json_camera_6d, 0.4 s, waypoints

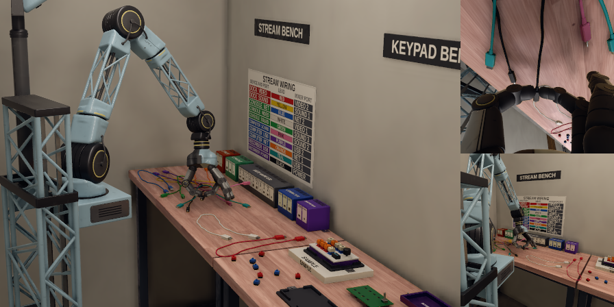R -100 159 2677, 4 100 -3, 99 -4 -13, 4, tips 0 -15 158, 30 102 173, 0 13 160, -30 95 176. Base. Camera 818, 1 -97 -23
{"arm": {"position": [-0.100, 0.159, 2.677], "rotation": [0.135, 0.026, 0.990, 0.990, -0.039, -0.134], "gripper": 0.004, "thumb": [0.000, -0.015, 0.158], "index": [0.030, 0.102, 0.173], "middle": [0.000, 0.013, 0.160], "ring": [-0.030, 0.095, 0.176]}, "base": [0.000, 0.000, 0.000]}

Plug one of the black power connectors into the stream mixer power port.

{"arm": {"position": [-0.060, 0.147, 2.684], "rotation": [-0.102, 0.024, 0.995, 0.994, -0.023, 0.102], "gripper": 0.000, "thumb": [0.000, 0.001, 0.147], "index": [0.030, 0.095, 0.176], "middle": [0.000, -0.013, 0.143], "ring": [-0.030, 0.095, 0.176]}, "base": [0.000, 0.000, 0.000]}
